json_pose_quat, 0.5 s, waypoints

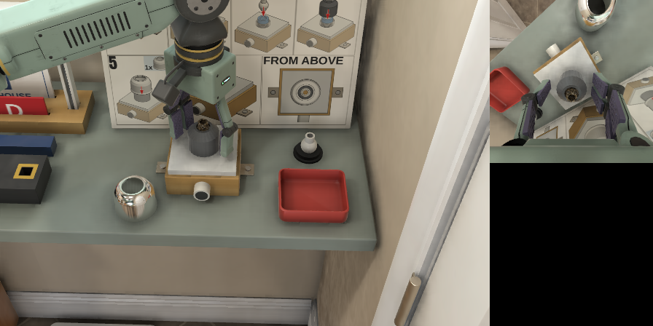R 646 -412 76, 0 0 -100, 75 66 0, 72. Camera 1 -317 691, 67 -16 -72, -23 -97 1
{"arm": {"position": [0.646, -0.412, 0.076], "rotation": [0.002, -0.411, -0.912, 0.000], "gripper": 0.072}}

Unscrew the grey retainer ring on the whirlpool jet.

{"arm": {"gripper": 0.024}}
